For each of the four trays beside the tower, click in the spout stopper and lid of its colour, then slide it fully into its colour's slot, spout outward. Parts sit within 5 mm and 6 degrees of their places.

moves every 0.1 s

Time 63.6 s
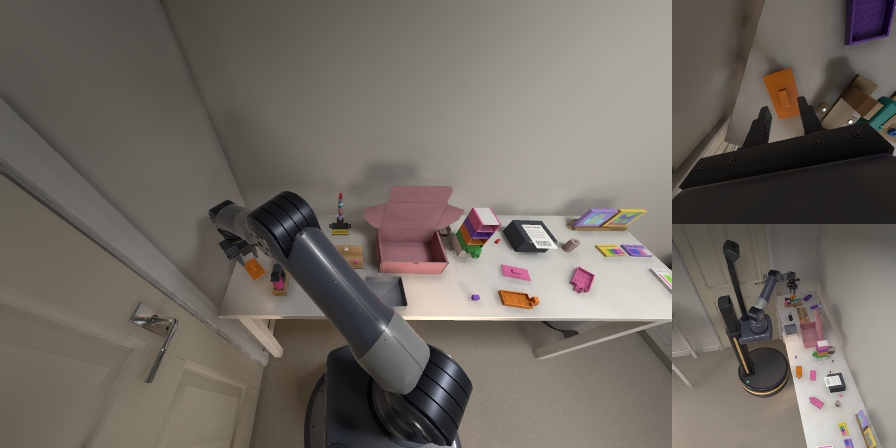C549 R423674359501600499575500567040e478571312 E500549

hold
R502498499
hold
hold
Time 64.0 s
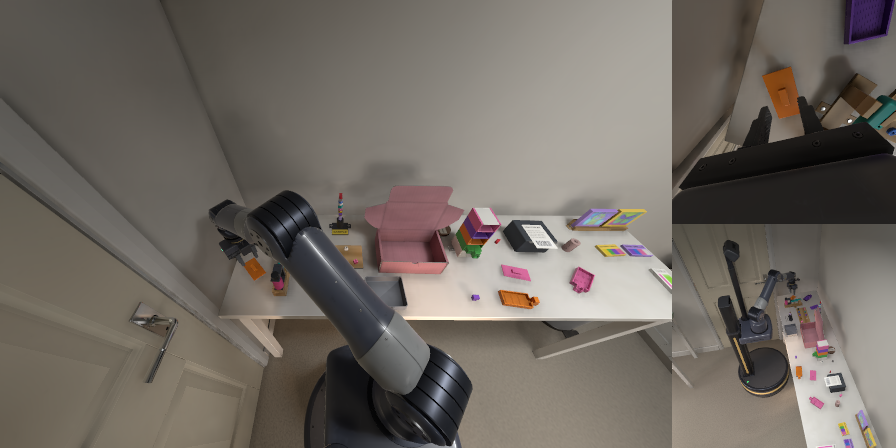C549 R423673359501600499575500567040e478570312 E500549

hold
R502510498
R502520496
R502523497
R501520498
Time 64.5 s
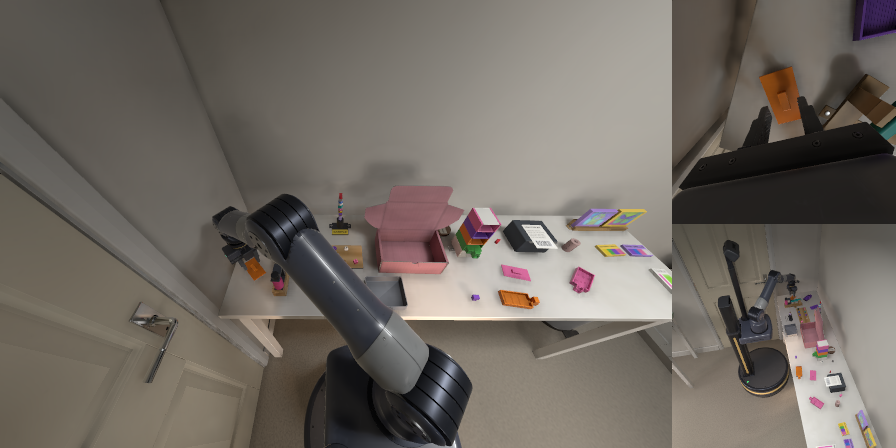C549 R424680358501600499575500567040e477573313 E500549

R501516499
R501512499
R501505500
hold
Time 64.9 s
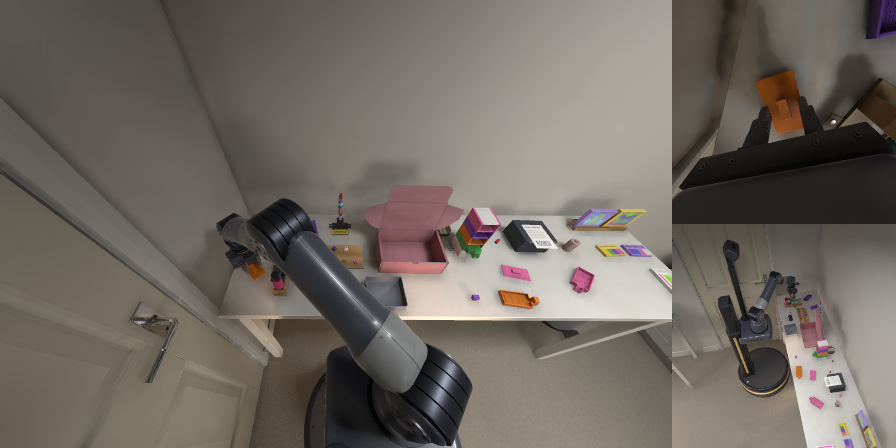C549 R424686358501600499575500567040e476576314 E500549

hold
R501499499500500500460
hold
hold
hold
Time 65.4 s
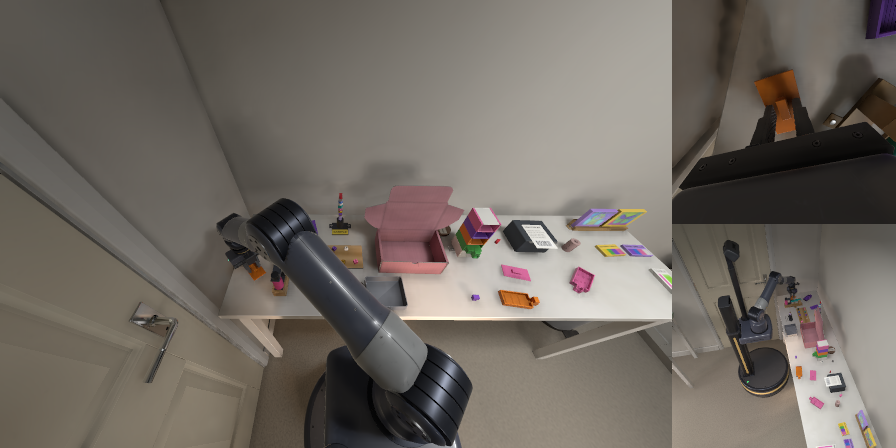C549 R424686358501600499575500567021e476576314 E500549

hold
hold
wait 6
R500500500
hold
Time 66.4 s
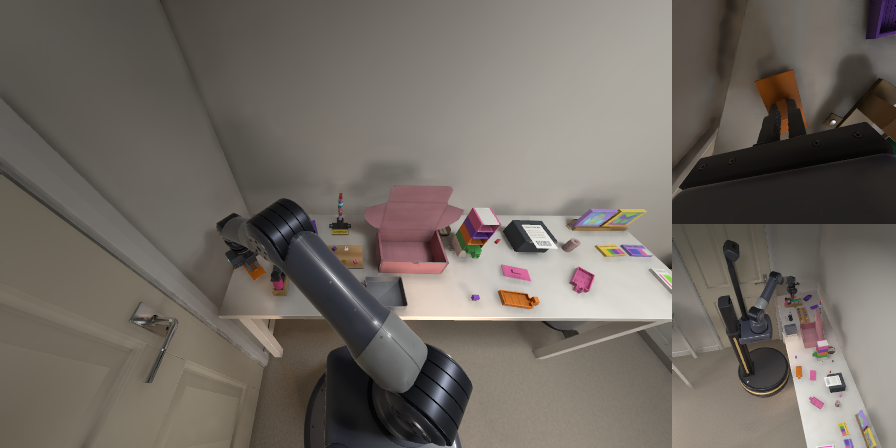C549 R424686358501600499575500567013e476576314 E500549

hold
hold
R501488499
R502473499
R504459499
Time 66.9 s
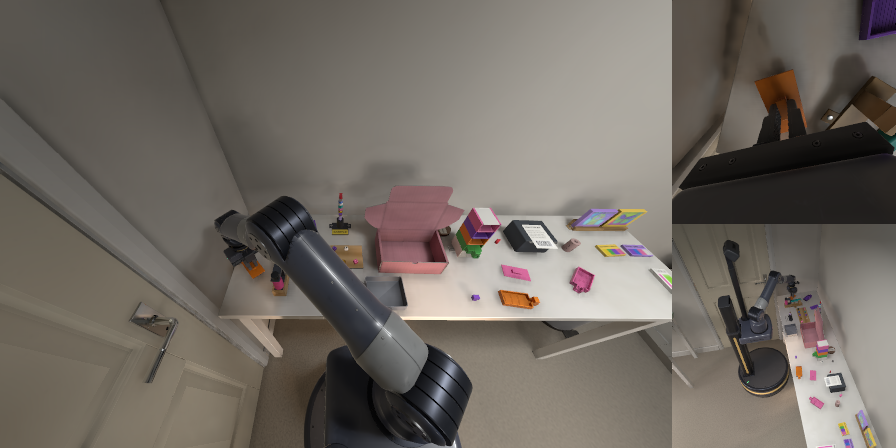C549 R424681358501600499575500567013e477573313 E500549

R508452499
R511448499500499500500
R514447498
R522452497500498500500
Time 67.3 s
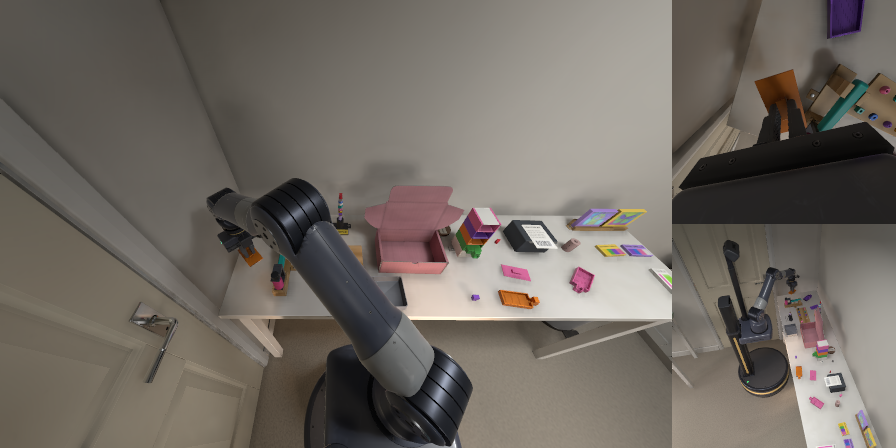C549 R428659358500600499574500567013e484560308 E500549

R532457497500497500500
R541468496500497499500
R548476496500496499500
R551483495500495500500
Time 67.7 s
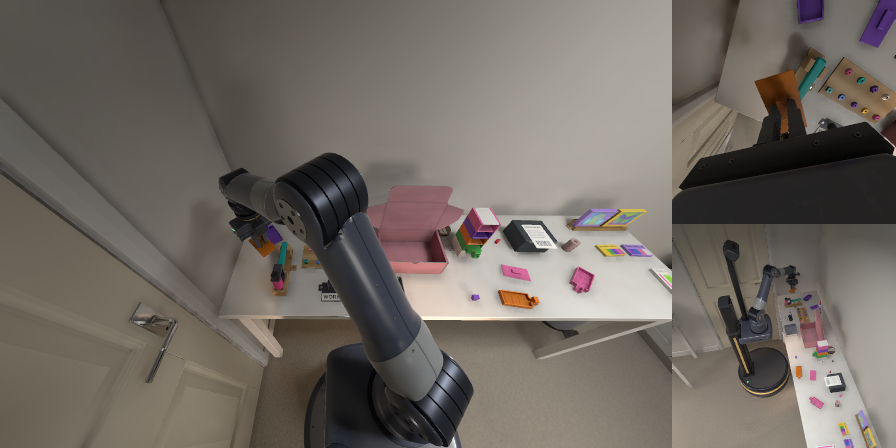C549 R447643356501600500570500572013e501543301 E500549

R554485495500495500500
R552486496500496500500
R553486496500496499500
R554486495500495499500
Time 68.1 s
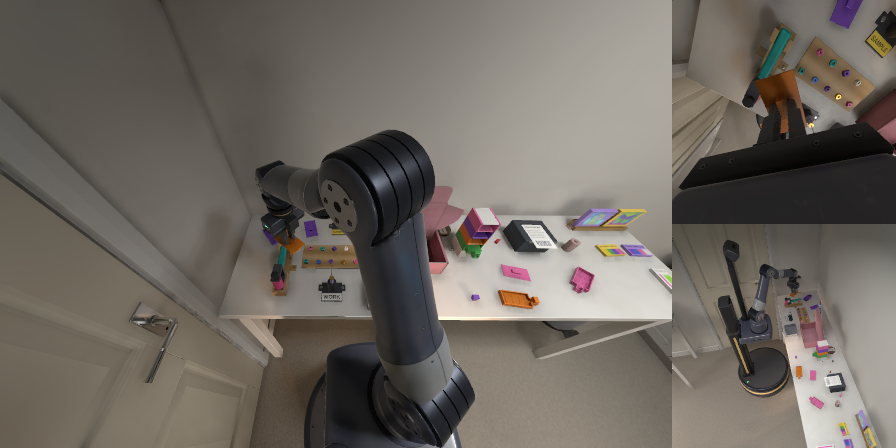C549 R467638354500600500565500576013e512536296 E500549

R554487495500495499500
R553489495500496500500
R554492495500496500500
R554495495500495499500
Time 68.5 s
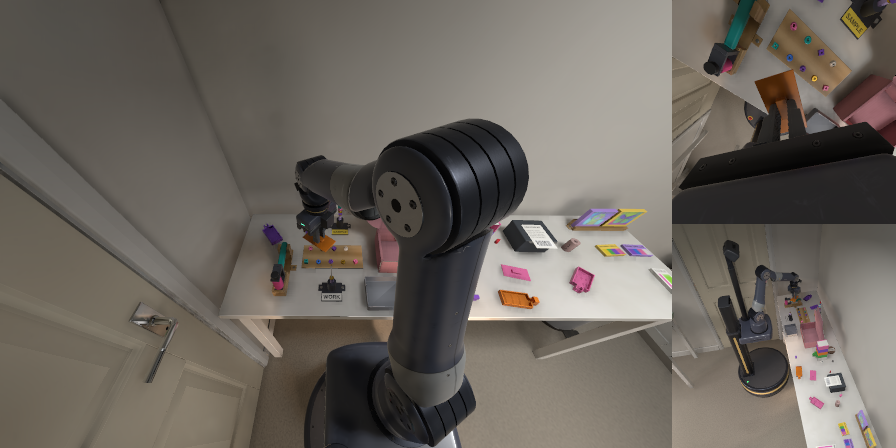C549 R491633352500600500560500580013e524530288 E500549

R555499496500495499500
R554502496500495499500
R553505496500496499500
R553508496500496500500
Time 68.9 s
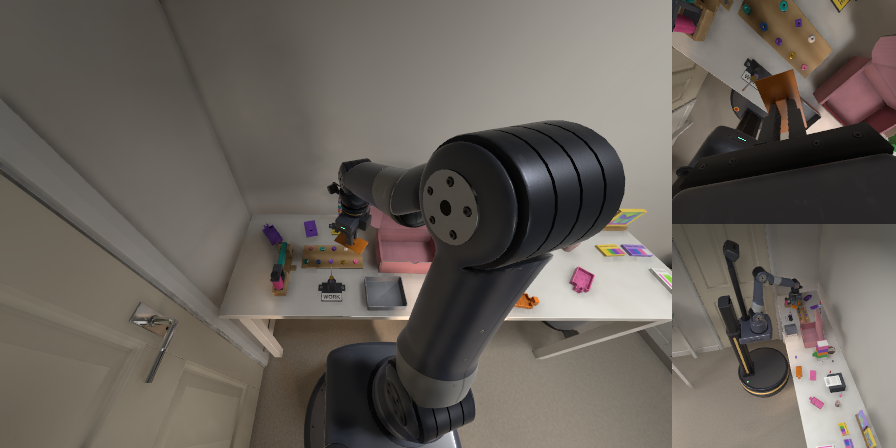C549 R514634350500600499554500584013e532527282 E500549

R553509496500495500500
R553510496500495499500
R553511496500496499500
R554511496500496499500
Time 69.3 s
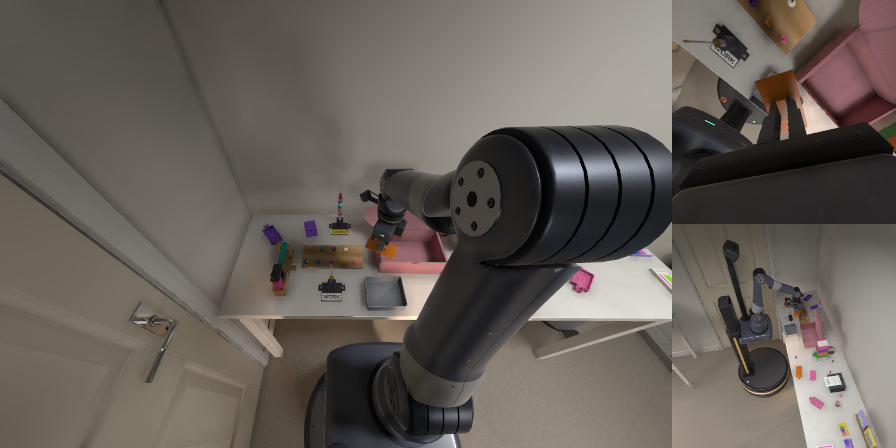C549 R537638348499600499548501588013e538527282 E500549

R554511496500495499500
R553511496500495499500
R553511497500495499500
R553511497500496499500
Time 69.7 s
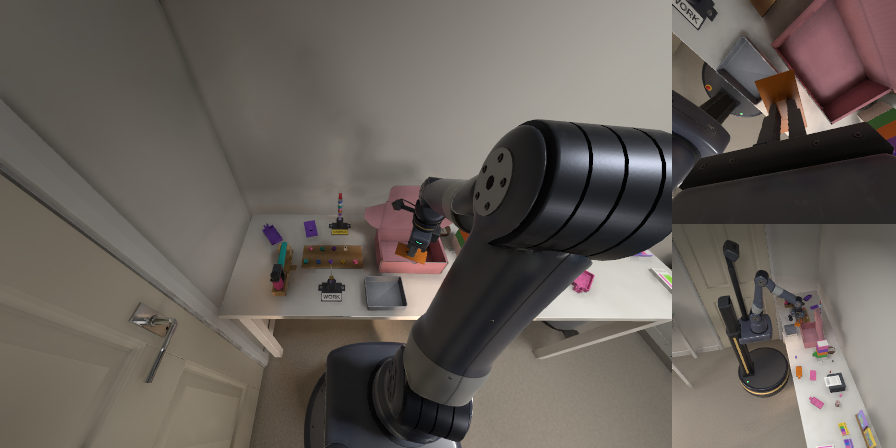C549 R560643346499600499541501591013e544528285 E500549

R554511497500496499500
R555511496500495500500
R554511497500495500500
R553511497500496499500
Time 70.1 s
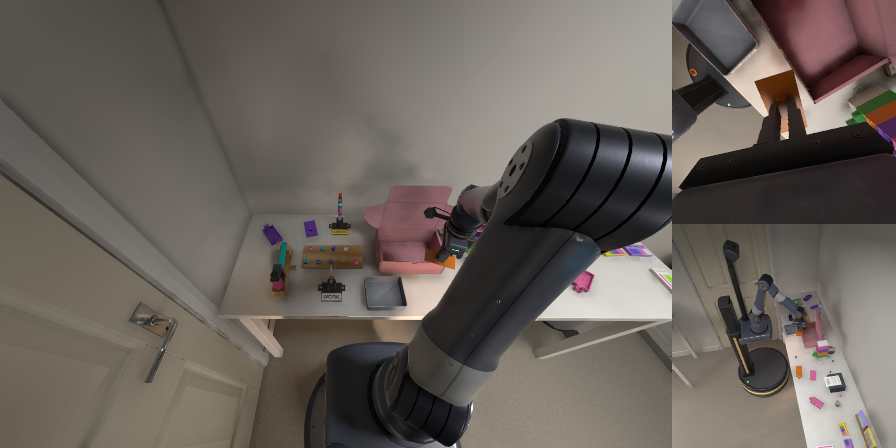C549 R583648344498600499534501594013e554531290 E500549

R554512496500496499500
R552512496500495499500
R552513497500495499500
R552517497500496499500
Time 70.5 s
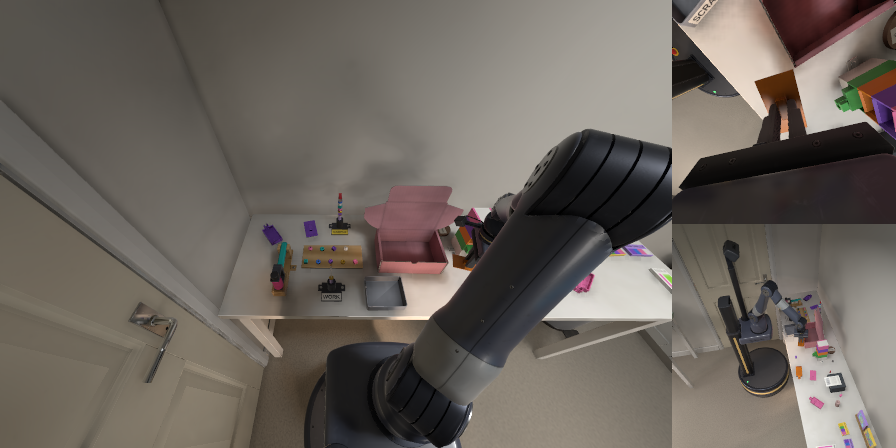C549 R609655342499600499527501596013e571539297 E500549

R550520496501496499500
R548524497501496499500
R547526497500496499500
R544526497500496500500
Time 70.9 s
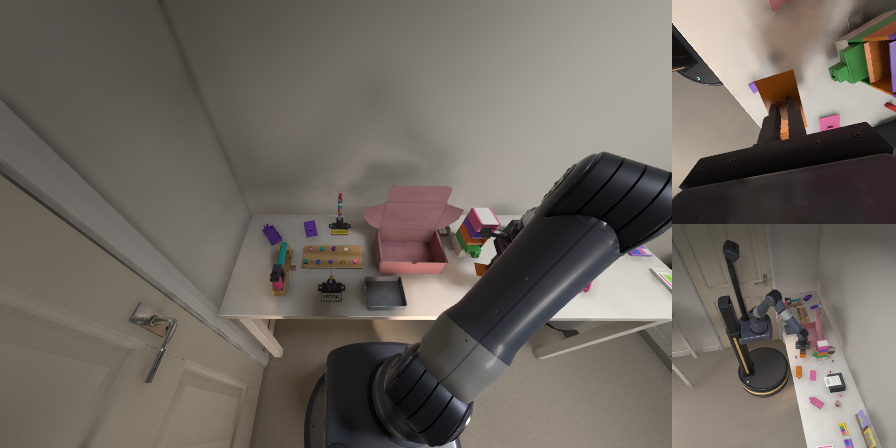C549 R628664341499600499522501598013e582547300 E500549

R540524497500496500500
R531519497
R521513498500498499500
R511506499
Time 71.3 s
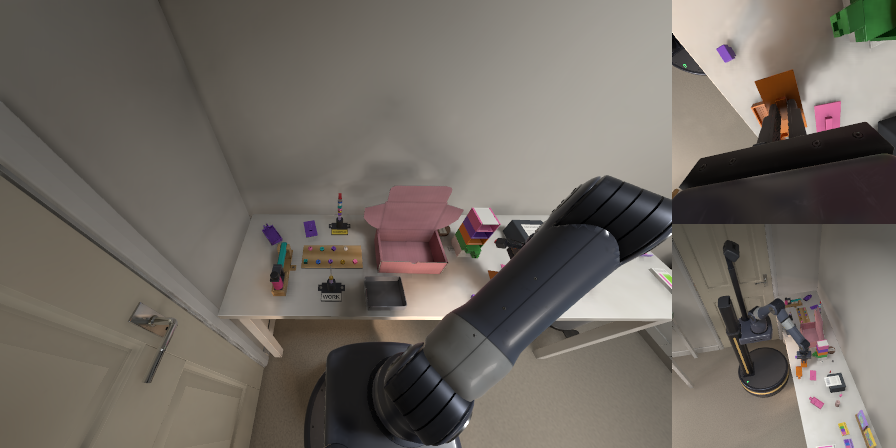C549 R642674340499600499517501599013e593557302 E500549

hold
hold
hold
hold
hold
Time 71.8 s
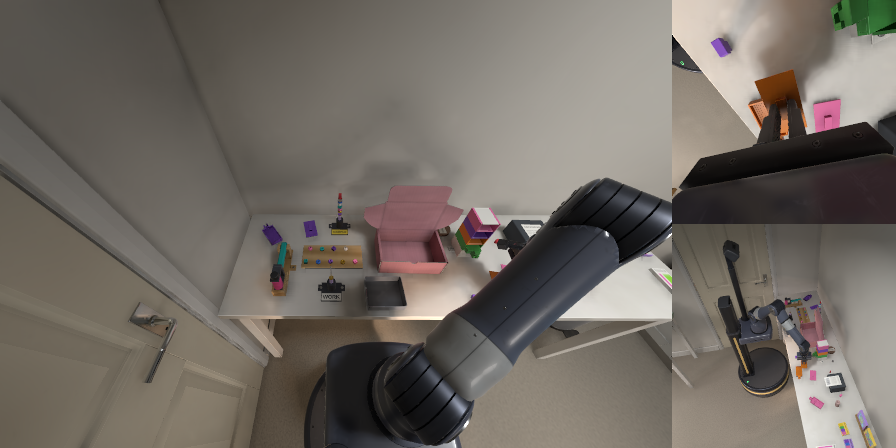C549 R643674340499600499517501599013e593557302 E500549

R498500500
hold
R498499500
hold
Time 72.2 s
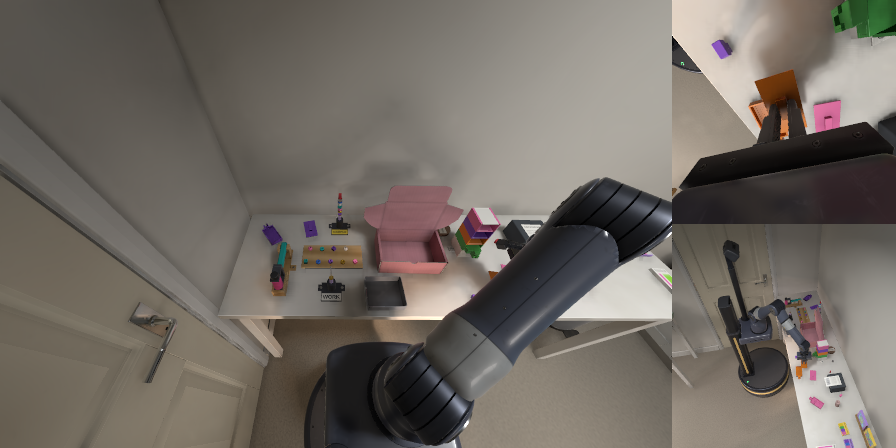C549 R642674340499600499517501599013e593557302 E500549

hold
hold
R506501491
R513503482
R518507476
